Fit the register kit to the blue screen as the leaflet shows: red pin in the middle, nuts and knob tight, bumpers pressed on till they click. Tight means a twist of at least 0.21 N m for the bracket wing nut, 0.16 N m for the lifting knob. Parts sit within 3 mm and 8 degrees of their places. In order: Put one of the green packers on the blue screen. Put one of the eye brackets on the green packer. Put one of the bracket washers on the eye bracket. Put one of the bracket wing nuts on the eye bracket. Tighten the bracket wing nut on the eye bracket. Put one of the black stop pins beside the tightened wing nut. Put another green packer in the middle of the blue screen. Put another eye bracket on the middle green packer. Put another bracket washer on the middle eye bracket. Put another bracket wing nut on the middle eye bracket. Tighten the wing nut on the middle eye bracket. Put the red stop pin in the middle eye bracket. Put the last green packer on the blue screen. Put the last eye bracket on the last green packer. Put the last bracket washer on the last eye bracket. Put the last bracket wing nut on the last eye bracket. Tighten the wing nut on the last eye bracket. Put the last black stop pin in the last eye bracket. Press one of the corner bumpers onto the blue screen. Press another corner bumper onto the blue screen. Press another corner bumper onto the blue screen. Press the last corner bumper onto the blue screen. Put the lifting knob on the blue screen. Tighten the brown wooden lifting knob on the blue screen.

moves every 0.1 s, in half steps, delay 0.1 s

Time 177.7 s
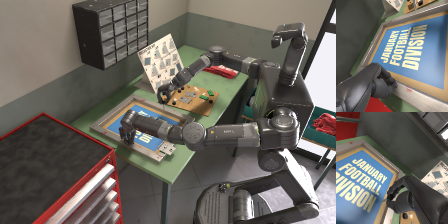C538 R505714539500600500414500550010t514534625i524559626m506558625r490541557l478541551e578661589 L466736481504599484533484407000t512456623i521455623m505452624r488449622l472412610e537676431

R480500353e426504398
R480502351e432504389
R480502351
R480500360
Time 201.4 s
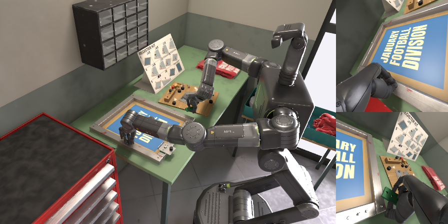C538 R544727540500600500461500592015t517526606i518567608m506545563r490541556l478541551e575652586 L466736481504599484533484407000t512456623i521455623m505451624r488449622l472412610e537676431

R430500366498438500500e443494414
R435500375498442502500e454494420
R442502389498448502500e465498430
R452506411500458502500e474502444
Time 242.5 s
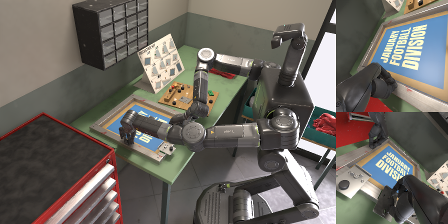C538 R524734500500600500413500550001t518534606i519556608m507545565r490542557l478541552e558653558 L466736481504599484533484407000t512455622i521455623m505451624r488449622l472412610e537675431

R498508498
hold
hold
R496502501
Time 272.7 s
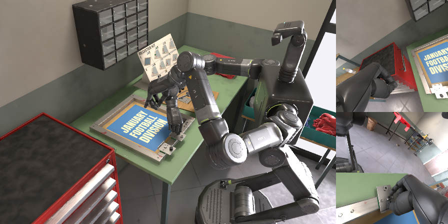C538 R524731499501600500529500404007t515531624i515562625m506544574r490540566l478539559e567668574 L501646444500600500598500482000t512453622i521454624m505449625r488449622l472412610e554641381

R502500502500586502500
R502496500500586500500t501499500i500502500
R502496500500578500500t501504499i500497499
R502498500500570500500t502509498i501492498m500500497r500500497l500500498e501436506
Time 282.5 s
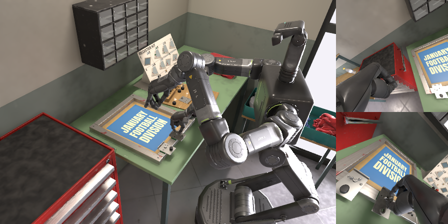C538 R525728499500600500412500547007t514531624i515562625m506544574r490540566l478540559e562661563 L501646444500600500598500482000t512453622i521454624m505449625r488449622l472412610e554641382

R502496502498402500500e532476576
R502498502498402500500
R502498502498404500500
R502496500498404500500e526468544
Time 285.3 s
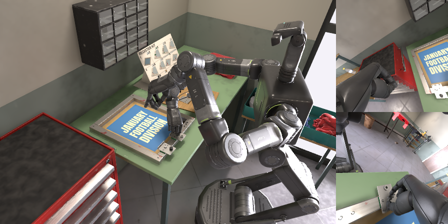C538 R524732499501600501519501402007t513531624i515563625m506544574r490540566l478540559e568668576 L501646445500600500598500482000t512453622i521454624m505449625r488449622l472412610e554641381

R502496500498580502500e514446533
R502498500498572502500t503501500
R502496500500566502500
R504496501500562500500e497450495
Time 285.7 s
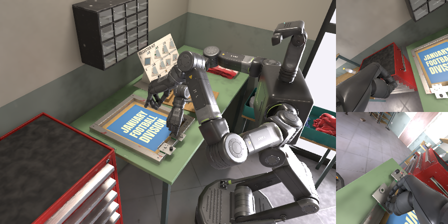C538 R524732499500600501465501406008t515530624i515563625m506544574r490540566l478540559e571659584 L501646444500600500598500482000t512453622i521454624m505449625r488449622l472412610e554642381

R504498501500562500500t502502500
R504498501500570500500
R502498500498580500500
R500496502498588502500i499499500
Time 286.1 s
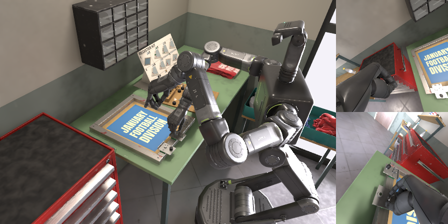C538 R525732499501600501430501429008t515530625i515563626m506544574r490540566l478540559e571654583 L501646444500600500598500482000t512453622i521454624m505449625r488449622l472412610e554641381

R500496502500592502500e482540466
R500496502502594502500t500502500
R500498502500594500500e469526437
R500498502500596500500t499503499i500498499
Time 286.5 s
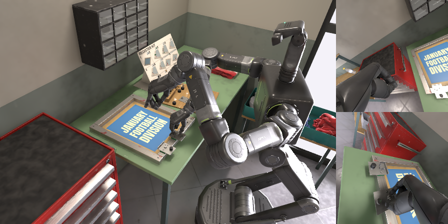C538 R525732499500600500402500480008t517530625i515563626m506544574r490540566l478540559e569662578 L501646444500600500598500482000t512453622i521454624m505449625r488449622l472412610e554641381

R502498502500596500500
R502498502502596500500e473526419
R502498502502592500500t500502499
R504498503502592500500
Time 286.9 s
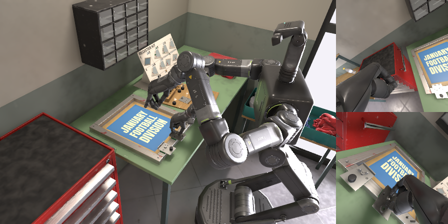C538 R524732499500600499409501542006t515532624i515562625m506544574r490540566l478540559e564668565 L501646444500600500598500482000t512453622i521454624m505449625r488449622l472412610e554641382

R504498501500594500500e482506423
R504498501502570498500i499500500e485484440
R504496503502534500500t500499500
R504498503
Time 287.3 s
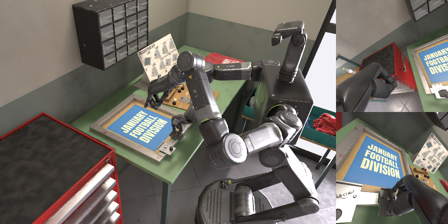C538 R524732499500600500447500585006t515532624i515562625m506544574r490540566l478540559e560669552 L501646444500600500598500482000t512453622i521454624m505449625r488449622l472412610e554641382

hold
hold
R504492501500484500500
R504486501500468500500t500500501
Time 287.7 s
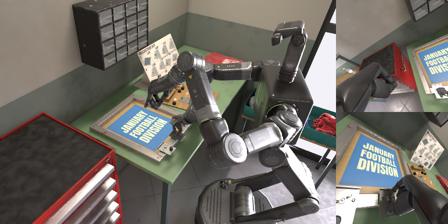C538 R524732499500600500450500587007t515531624i515562625m506544574r490540566l478540559e560669551 L501646444500600500598500482000t512453622i521454624m505449625r488449622l472412610e554641382

R502480502500444500500
R502480502500426500500i499500500e507460556
R502482502500412500500e513456570
R502486502498404500500i500501500e520458577
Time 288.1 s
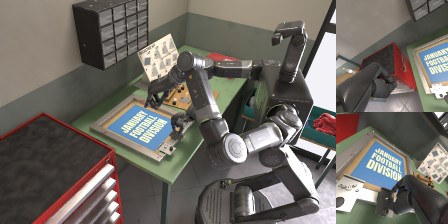C538 R525729499500600500425500566007t515531625i515562625m506544574r490540566l478540559e561664558 L501646444500600500598500482000t512453622i521454624m505449625r488449622l472412610e554641382

R502490502498404500500e526468578
R502494502500404500500e530474577
R502496500500402500500
R502498500498404500500e534478566
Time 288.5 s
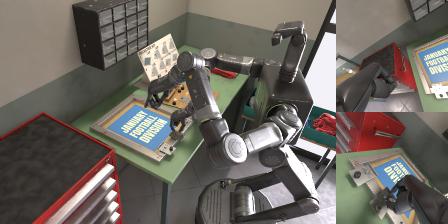C538 R525728499500600500400500509007t515531625i515563625m506544574r490540566l478540559e565657572 L501646444500600500598500482000t512453622i521454624m505449625r488449622l472412610e554641382

R504498501498404500500
R502498502498406500500e522462535
R502498502498416500500e510452512
R498496502496430499500
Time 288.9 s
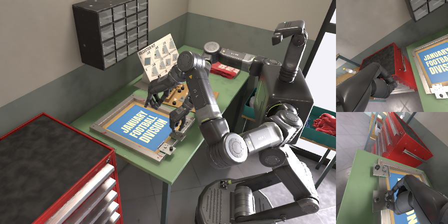C538 R525728499501600501415501448007t515531625i515563625m506544574r490540566l478540559e570652582 L501646444500600500598500482000t512453622i521454624m505449625r488449622l472412610e554641381

R500496502498440500500e500458492
R500496502498444502500
R500496502500444502500e502530509
R500498500498444502500e505574517
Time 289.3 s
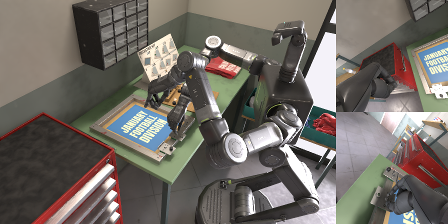C538 R525728499501600501445501417007t515531625i515563625m506544574r490540566l478540559e571644581 L501646444500600500598500482000t512453622i521454624m505449625r488449622l472412610e554641381

R502500502500440500500e506598513
R502498502500426500500
R504498503500412500500
R504498501498404500500i500499500
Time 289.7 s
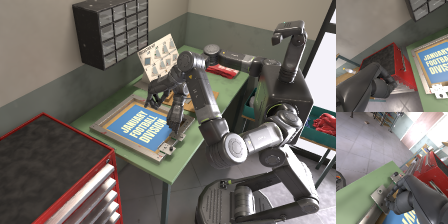C538 R524727499500600501482501402007t515531625i515563625m506544574r490540566l478540559e571660583 L501646445500600500598500482000t512453622i521454624m505449625r488449622l472412610e554641381

R502500498500402500500
R502498498500400500500
R502500500500406500500e464506412
R502506500500422500500
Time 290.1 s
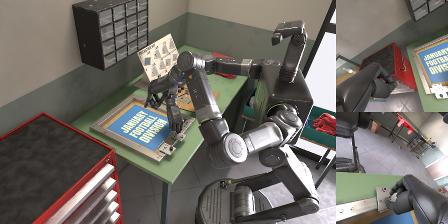C538 R525728499500600500544500410007t515531625i515562625m506544574r490540566l478540559e566668571 L501646444500600500598500482000t512453622i521454624m505449625r488449622l472412610e554641381

R502514502502446500500
R502520502502478500500
R502520502502512502500
R502514502500550502500e515504548
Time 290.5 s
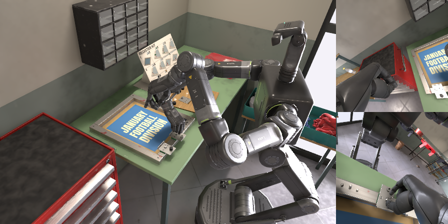C538 R525730499501600500574499433007t515531625i515562625m506544574r490540566l478540559e562669560 L501646444500600500598500482000t512453622i521454624m505449625r488449622l472412610e554641381

R504504503500576502500
R503498505500592500500
R504496503500596500500
R502496500500596500500e533474572
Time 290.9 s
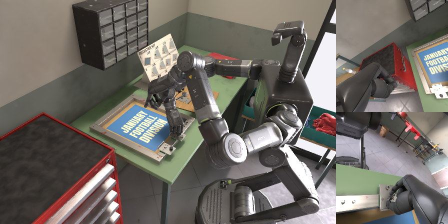C538 R524732499500600501541501409007t513531625i515562625m506544574r490540566l478540559e566669571 L501646445500600500598500482000t512453622i521454624m505449625r488449622l472412610e554641381

R502496500498592502500t503500499
R502496500498584502500
R504496501498576502500e508444522
R502496500500568500500t502501500
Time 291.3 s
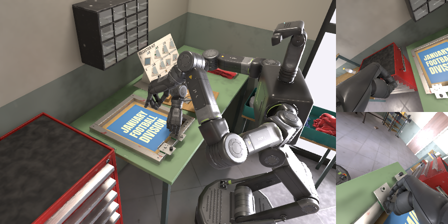C538 R524732499500600501481501402008t514530624i516563625m506544574r490540566l478540559e571663583 L501646444500600500598500482000t512453622i521454624m505449625r488449622l472412610e554641381

R502496500500564500500e496436497
R504498501498560500500
R504498501498562500500
R504498501500572500500i499499500
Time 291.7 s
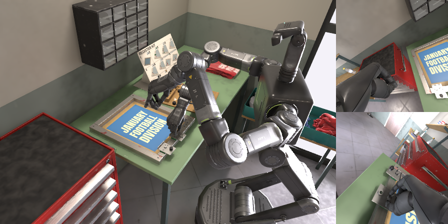C538 R525732499500600501442501418008t515530624i515563625m506544574r490540566l478540559e571653583 L501646444500600500598500482000t512453622i521454624m505449625r488449622l472412610e554641381

R500496500500582500500
R500496500500590502500t501502500e488542477
R500498502500594502500
R500498502500596502500t501503500e473530448
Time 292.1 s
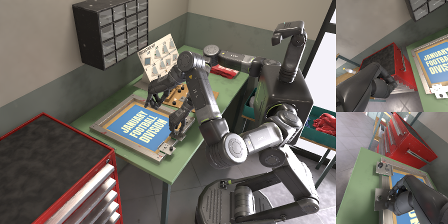C538 R525732499501600500410501456009t516530624i515564626m506544574r490540566l478540559e570659582 L501646444500600500598500482000t512453622i521454624m505449625r488449622l472412610e554641381

R500498502500594500500i500498499
R500498502502594500500t500503499
R502498502502594500500e472528423
R502498502502594500500
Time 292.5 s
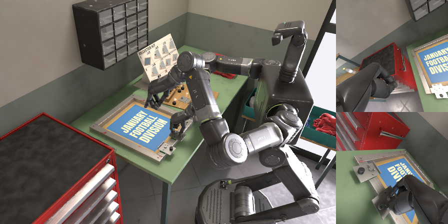C538 R525732499500600499402500517008t516530625i515562625m506544574r490540566l478540559e565665571 L501646444500600500598500482000t512453622i521454624m505449625r488449622l472412610e554641381

R504498503502596500500
R504498503500594500500e482518423
R504498503500586500500e482490427
R502496502502554500500t500501500
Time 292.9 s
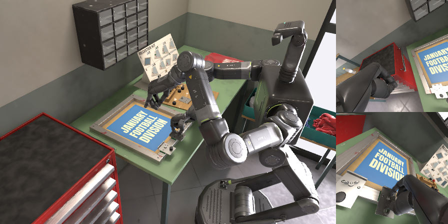C538 R525732499500600499431501572006t515532624i515562625m506544574r490540566l478540559e562671557 L501646444500600500598500482000t512453622i521454624m505449625r488449622l472412610e554641382

hold
R504498503500504500500
hold
hold
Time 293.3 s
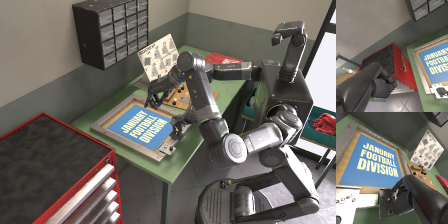C538 R524732499500600500450500587006t515532624i515562625m506544574r490540566l478540559e560669551 L501646444500600500598500482000t512453622i521454624m505449625r488449622l472412610e554641382

R504496501500498500500t501500500i499500501
R504492501500484500500
R502486500500466500500t500499500i499500500
R502482502500444500500e503466539
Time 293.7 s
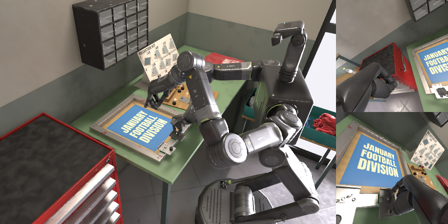C538 R525732499500600500448500585006t515532624i515563626m506544574r490540566l478540559e560669551 L501646444500600500598500482000t512453622i521454624m505449625r488449622l472412610e554641382

R502480502500428500500e506458552
R502482502500414500500i500501500e513458568
R502486502500406500500e520464575
R502490502500402500500e526468578
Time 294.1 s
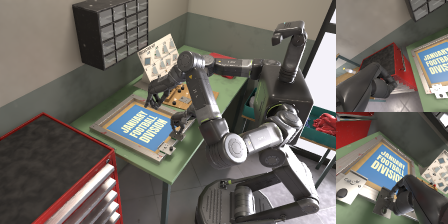C538 R525729499500600500416500554007t515531624i515562625m506544574r490540566l478540559e561662561 L501646444500600500598500482000t512453622i521454624m505449625r488449622l472412610e554641382

R504496503500402500500e530472577
R502496500498404500500
R502498500498404500500
R502498502498404500500e529472550
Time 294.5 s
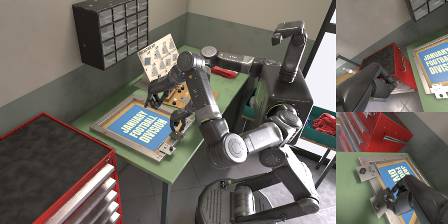C538 R525728499500600501400500492007t515531624i515562625m506544574r490540566l478540559e567656575 L501646444500600500598500482000t512453622i521454624m505449625r488449622l472412610e554641381

R502498502498406500500
R502496502498418500500e511450514
R502498502498432500500e501448494
R500496502498442500500
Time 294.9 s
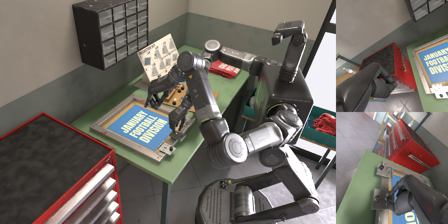C538 R525728499501600501423501437007t515531624i515562626m506544574r490540566l478540559e571650582 L501646444500600500598500482000t512453622i521454624m505449625r488449622l472412610e554641381

R498496502498444500500
R498496500498446500500e502530509
R500498500498444502500e504576519
R504498503500440500500e507600518
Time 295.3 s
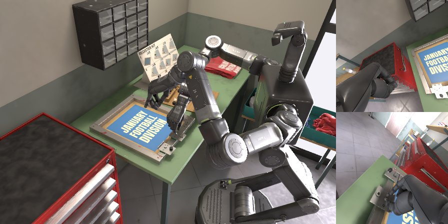C538 R524728499500600501451501413007t515531624i515563626m506544574r490540566l478540559e571645581 L501646444500600500598500482000t512453622i521454624m505449625r488449622l472412610e554641381

R504500503500428500500
R504498503500414500500
R504500501498404500500
R504500499500400500500
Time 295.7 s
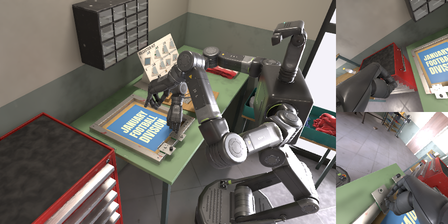C538 R524727499500600501495501400007t515531624i515563626m506544574r490540566l478540559e570662581 L501646445500600500598500482000t512453622i521454624m505449625r488449622l472412610e554641381

R502500498500402500500
R502500500500404502500e464506412
R502506502500420500500
R502512502500440500500
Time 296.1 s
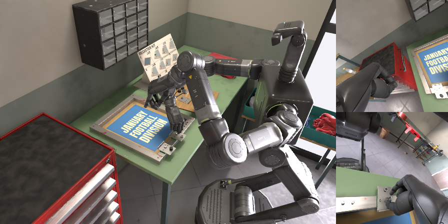C538 R525728499500600500555500417007t515531624i515563626m506544574r490540566l478540559e564668568 L501646444500600500598500482000t512453622i521454624m505449625r488449622l472412610e554641381

R502520502502476500500
R502518502502508502500
R501512504502548502500
R502504502500574500500e525498572
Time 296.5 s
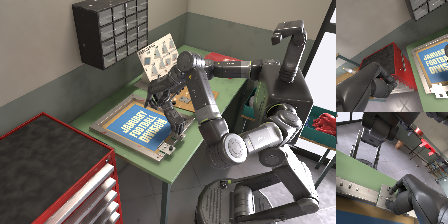C538 R525731499500600500573500431007t515531624i515563626m506544574r490540566l478540559e562669560 L501646444500600500598500482000t512453622i521454624m505449625r488449622l472412610e554641381

R502498502500592500500
R502496500500594500500
R504496501500596500500e535476574
R504496501498594502500
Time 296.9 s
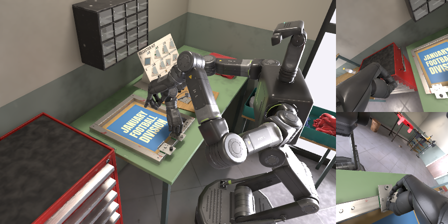C538 R524732499500600501527501404008t514531624i515563626m506544574r490540566l478540559e567668574 L501646445500600500598500482000t512453622i521454624m505449625r488449622l472412610e554641381

R504496501498584502500
R502498500498576502500t502501501i500499500e510444524
R502498500500570500500
R504496501500568500500t503501500e501456504
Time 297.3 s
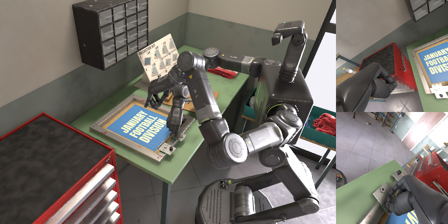C538 R524732499500600501471501404008t514530624i515563626m506544574r490540566l478540559e571661583 L501646444500600500598500482000t512453622i521454624m505449625r488449622l472412610e554641381

R504498501500566500500
R504498501498570500500
R502498500500578500500i499499499
R500496500500584502500
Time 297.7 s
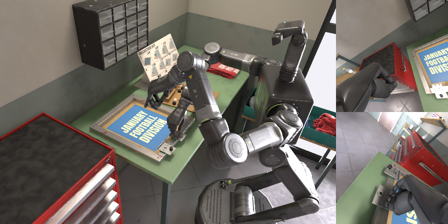C538 R525732499501600501433501426008t515530625i515563626m506544574r490540566l478540559e572656584 L501646444500600500598500482000t512453622i521454624m505449625r488449622l472412610e554641381

R500496500500590502500t501502499i499498499
R500496502500594502500
R500496502500596502500e472532444
R500498502502594502500
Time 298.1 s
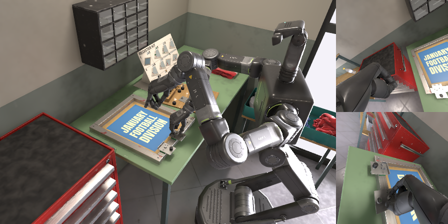C538 R525732499501600500403501474008t516530624i515563625m506544574r490540566l478540559e570664580 L501646444500600500598500482000t512453622i521454624m505449625r488449622l472412610e554641381

R502498502502594500500t500503500e468524424
R502498502502594500500
R502498502500594500500
R504498503500594500500t500503500e482526423
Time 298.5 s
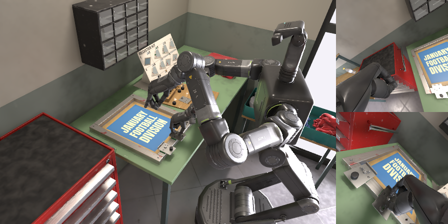C538 R524732499500600499407500536008t516530625i515562625m506544574r490540566l478540559e564670567 L501646444500600500598500482000t512453622i521454624m505449625r488449622l472412610e554641381

R504498503500594498500t500503499e479498420
R504498503502582498500e479476429
R502496502502550500500
R504496503
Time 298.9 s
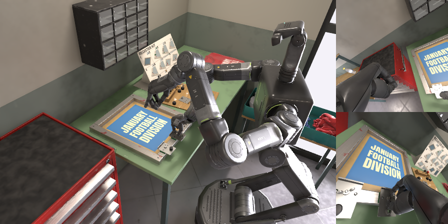C538 R525732499500600499443501582005t515533624i515562625m506544574r490540566l478540559e561671553 L501646444500600500598500482000t512453622i521454624m505449625r488449622l472412610e554641382

Rt499500500
hold
Rt500499500i499500500
hold
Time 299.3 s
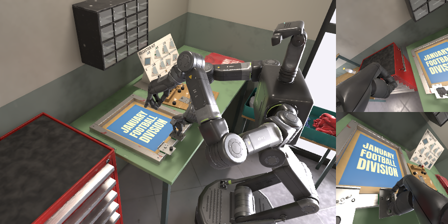C538 R525732499500600500450500587005t515533624i515562625m506544574r490540566l478540559e560670551 L501646445500600500598500482000t512453622i521454624m505449625r488449622l472412610e554641382

R502494500500488500500
R502488500500470500500t500499500
R502482502500448500500i499500500e501466535
R504482503500430500500e506462552
